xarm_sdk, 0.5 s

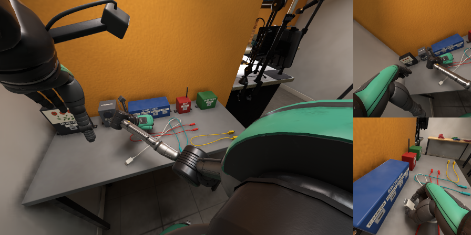R 590 -260 36, 50 -19 -85, -35 -94 0, 8, tips 16 31 124, 15 62 125, 7 45 62, -10 43 56, -22 42 51. L 363 -32 362, 0 0 -100, -100 0 0, 96, tips 15 12 123, 21 -106 124, 4 -106 125, -13 -107 122, -28 -104 102. Base. Head -39 39. Camera 88 -54 549, 57 -49 -66, -63 -78 3
right.set_servo_cartesian([590.0, -260.5, 35.9, -179.8, -32.1, -20.8])
right.set_gripper_position(68)
right.move_thumb(15.6, 30.8, 124.2)
right.move_index(15.4, 62.2, 124.8)
right.move_middle(6.6, 45.0, 62.3)
right.move_ring(-9.8, 42.6, 56.2)
right.move_little(-21.8, 41.8, 51.0)
left.set_servo_cartesian([362.7, -31.6, 361.9, 179.9, 0.0, -89.9])
left.set_gripper_position(850)
left.move_thumb(15.1, 12.0, 123.1)
left.move_index(21.1, -105.7, 124.2)
left.move_middle(4.0, -106.2, 125.3)
left.move_ring(-12.5, -106.9, 121.6)
left.move_little(-28.2, -104.4, 102.2)
base.move(0.0, 0.0, 0.0)
head.move(-39.0, 39.4)

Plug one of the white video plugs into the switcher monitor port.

right.set_servo_cartesian([595.2, -262.9, 16.2, -179.9, -32.0, -20.8])
right.set_gripper_position(0)
right.move_thumb(15.8, 37.9, 122.2)
right.move_index(16.5, 54.8, 122.9)
right.move_middle(6.6, 44.2, 62.9)
right.move_ring(-9.9, 42.1, 56.9)
right.move_little(-21.6, 41.8, 50.9)
left.set_servo_cartesian([363.3, -31.7, 361.7, 179.9, 0.0, -89.9])
